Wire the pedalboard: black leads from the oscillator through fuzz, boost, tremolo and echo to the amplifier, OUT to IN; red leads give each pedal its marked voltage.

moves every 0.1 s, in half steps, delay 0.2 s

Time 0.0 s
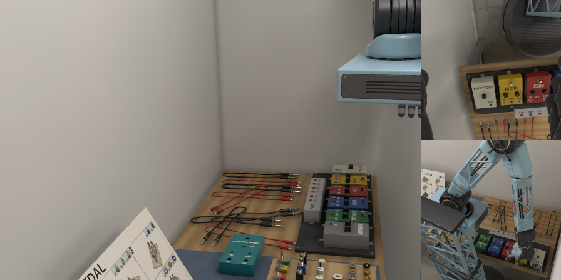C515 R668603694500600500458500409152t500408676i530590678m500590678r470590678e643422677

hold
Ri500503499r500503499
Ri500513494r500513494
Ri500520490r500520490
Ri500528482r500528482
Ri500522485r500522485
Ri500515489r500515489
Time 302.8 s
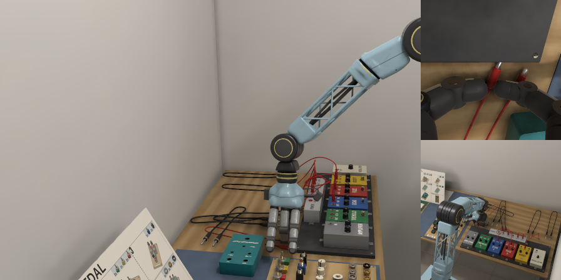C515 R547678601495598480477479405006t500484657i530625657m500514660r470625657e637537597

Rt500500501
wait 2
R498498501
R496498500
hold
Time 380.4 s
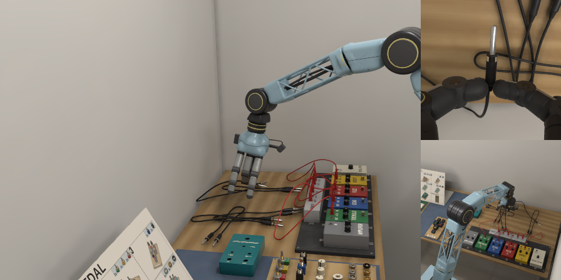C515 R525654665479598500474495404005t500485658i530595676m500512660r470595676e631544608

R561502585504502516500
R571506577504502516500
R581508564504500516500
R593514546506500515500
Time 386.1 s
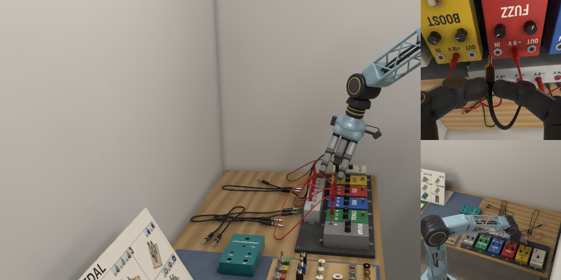C515 R602647679475596511457499410004t500485659i530595676m500512661r470595677e677522590

R494504492498500494500
R494504492496500495500
R495506493
R498508496
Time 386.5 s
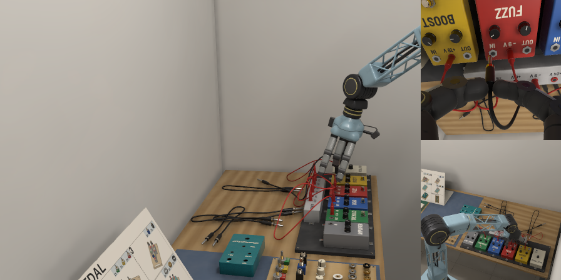C515 R601647677478597510457499410004t500485659i530595676m500512661r470595677e676523590

R497510499
R496510500
R496510502
R498510501
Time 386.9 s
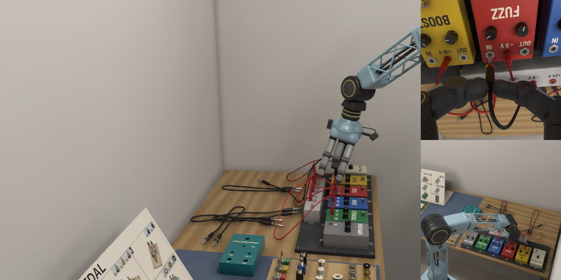C515 R600649677479597509457499410004t500485659i530595676m500512661r470595677e674523591

R498512501
R500510500
R500510500498500496500
R500510500497500493500
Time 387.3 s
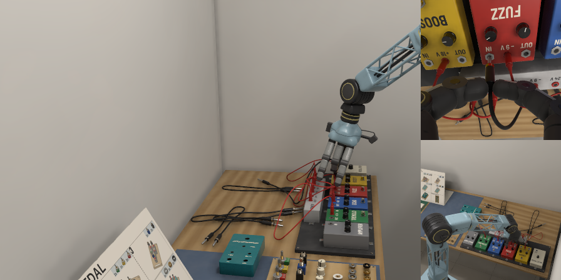C515 R600652677479597509457499410004t500485659i530595676m500512661r470595677e673523592

R498514501495500489500
R500500500500500500500
hold
hold
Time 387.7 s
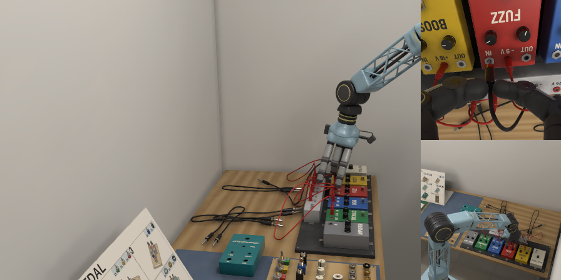C515 R600653677484598507457499410004t500485659i530595676m500512661r470595677e670524594

R500498500
Rt500511494m500485491
hold
Rt500512493m500483489
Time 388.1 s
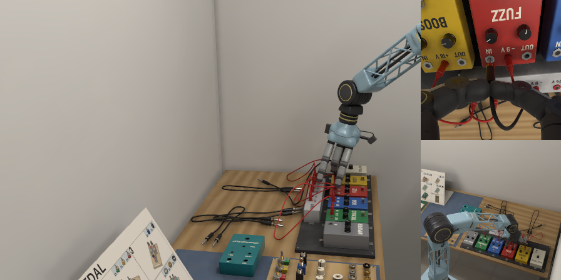C515 R600653677481598508457499410000t500488657i530595676m500507658r470595677e672524593

R500506500499500498500t500518488i500501500m500474481r500501499
R498516501498500494500t500519487m500473479r500500499
R498524501497498493500t500518488m500473480
R498526501498498494500i500499501
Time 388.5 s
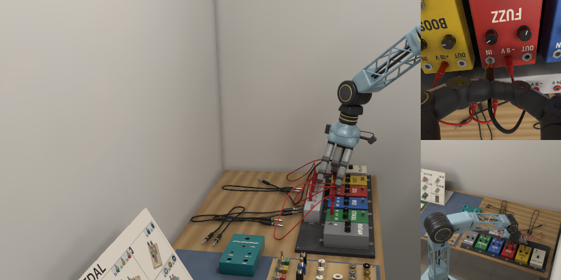C515 R600653677482598507457499410000t500489656i530595676m500506658r470595676e671524594

R496524500498500494500
R496526500497500493500r500500501
R496526500
R497524499498500496500t500517490m500473482
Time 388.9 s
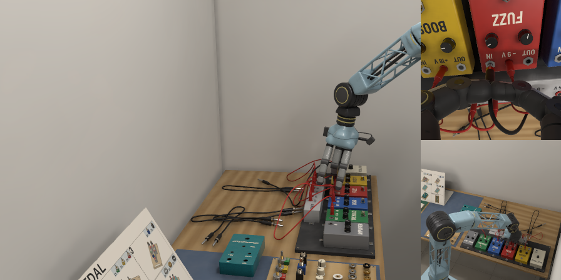C515 R600655677486599506458499409000t500490655i530595676m500507656r470595676e668525596

Rt500517491
Rr500499500
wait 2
Rt500519489m500471480
R500520500m500470480
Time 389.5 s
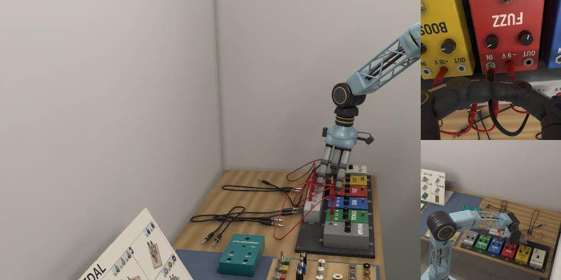C515 R600655677488599505458500409000t500490654i530595677m500507656r470595676e667525596

R500522500
R500528500
R500534500
R500534500
R498528501m500470479
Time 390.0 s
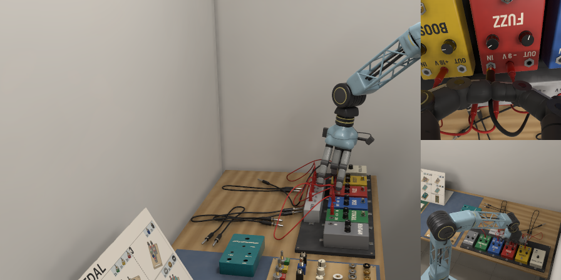C515 R600656677488599505458500409000t500490655i530595677m500507656r470595676e667525596

R498528501
hold
R497528499
hold
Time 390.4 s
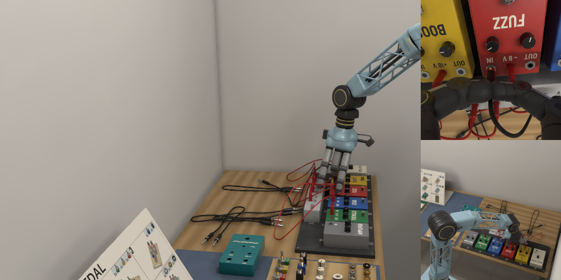C515 R600657677488599505458499409000t500490654i530595677m500507656r470595676e666526597

hold
R498526501
R500524500
R502520499
R502526499
R500532500
R500536500
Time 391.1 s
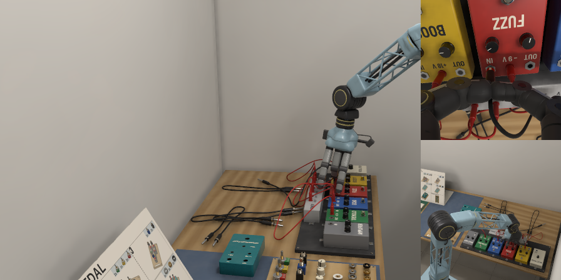C515 R600658677488599505458499409000t500490655i530595677m500507656r470595676e667526597

R500536500
Rm500470480
hold
hold
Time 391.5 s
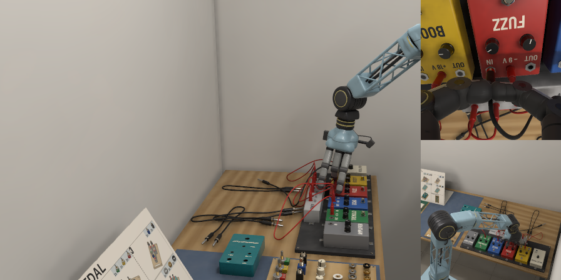C515 R600658677488599505458499409000t500490654i530595677m500507655r470595676e666526597

hold
R500518500t500517491i500502499m500472483r500502499
R498506501t500508497i500513493m500485493r500513493
R498504501t500495502i500523486m500502501r500524486
R498504501t500490503i500519488m500510503r500522486
R498492501t500489503i500516489m500512503r500516489
R498476501t500490503i500511491m500512504r500507494
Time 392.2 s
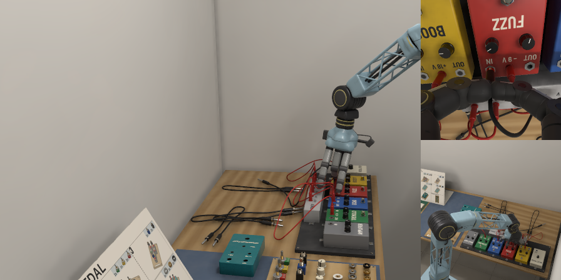C515 R600658677488599505458499409000t500489655i530606671m500508657r470606671e667526597

R500454500t500495501m500509503r500509492
R500434500t500499500i500503497m500503501r500505496
R497416503t500501500i500505496m500498500r500505496
R489412509497504499500i500505496
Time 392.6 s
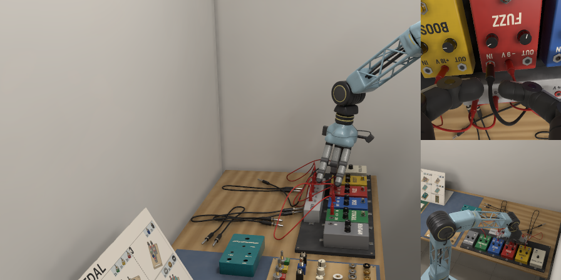C515 R600652677489599505458499409017t500479658i530621660m500520660r470620661e669525595

R465436530497512499500
R440470553497520497500
R425498566494524496500r500502498
R422510567494524496500
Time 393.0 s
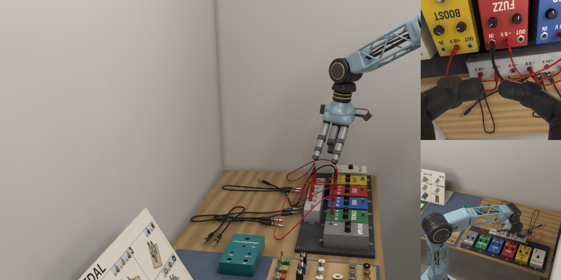C515 R597635680489599505454499411015t500480658i530624657m500518660r470623658e671524593

R422514567495524498500
R422516567496524500500
R423514569496526500500
R423514569496526500500r500503497
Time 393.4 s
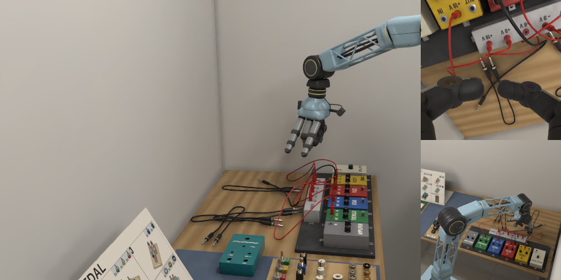C515 R580635694493600501439497421015t500480658i530623658m500518660r470623659e653532606

R424514568496524500500e424566557
R424512568496524502500
R423514565496524502500
R427522565496524502500e452586578
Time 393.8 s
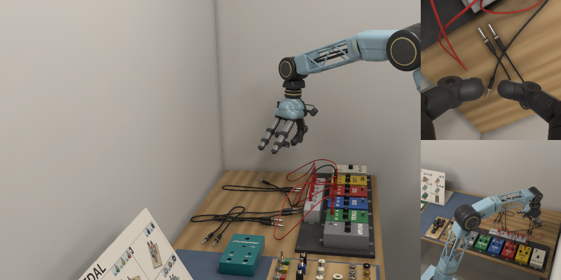C515 R564638709494600498425495435015t500480658i530623658m500518660r470623659e636546620

R437542557496520502500e463584574
R454566545496516502500t500502500m500498500r500502498
R473588524t500501500m500499500
R493598509t500502499i500500499m500496498r500501499
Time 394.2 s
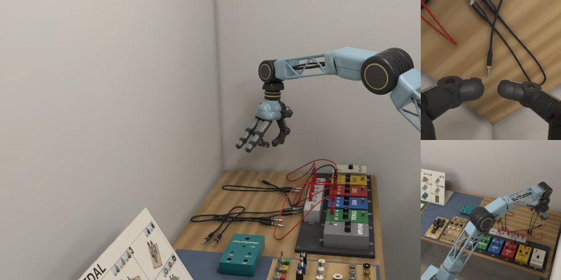C515 R548643723494600496414493449015t500480658i530623658m500518660r470622659e624565636

R503592501t500501500i500501499m500498500r500503497
R502582499t500500499m500499500
R500564500t500502499i500502498m500498499r500502498
R502544499t500501500i500503497m500499500r500504497
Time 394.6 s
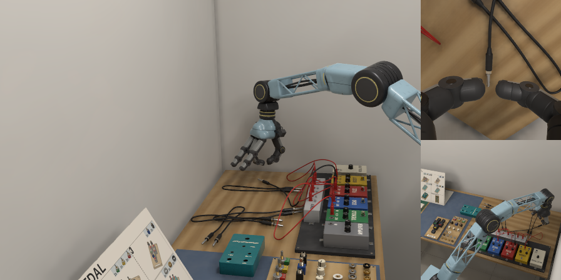C515 R545663726494600495413492452011t500481658i530621660m500515659r470621660e620573641

R502524499t500500501i500503497
Rt500501500i500503498m500497499r500502498
Rt500501500i500504496m500499500r500502498
Rr500501499
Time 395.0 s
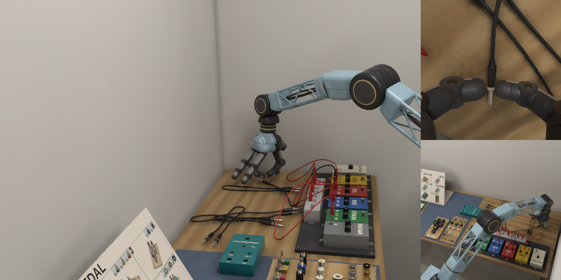C515 R545673726494600495413492452009t500482658i530620661m500514660r470623659e619575642

R501502497t500501500m500501501
R505508485501502502500i500501499m500499500
R509512475t500502500m500500501
R507508480503500501500
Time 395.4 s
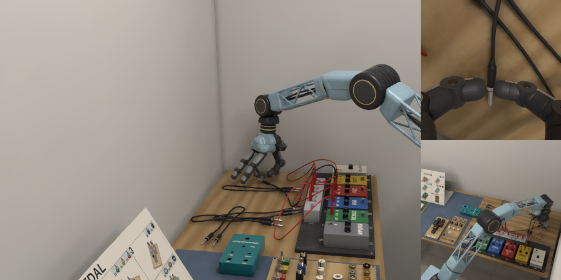C515 R545673726494600495413492452007t500483658i530624657m500513660r470624657e619575642

Rt500501500
hold
hold
hold
